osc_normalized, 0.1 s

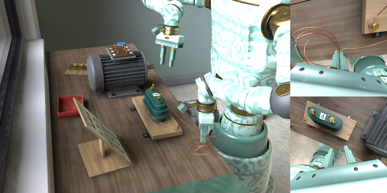R 352 -105 200, 15 14 -98, 57 -82 -3, 34. L 329 230 39, 0 6 -100, -37 -93 -5, 2. Base. Camera 788 1015 716, -25 -83 -49, -96 29 0

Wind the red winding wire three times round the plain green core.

[0.000, 0.000, 0.000, 0.000, 0.000, 0.000, 0.38, 0.025, 0.008, 0.029, -0.004, 0.000, -0.008, 0.96, 0.000, 0.000, 0.000]
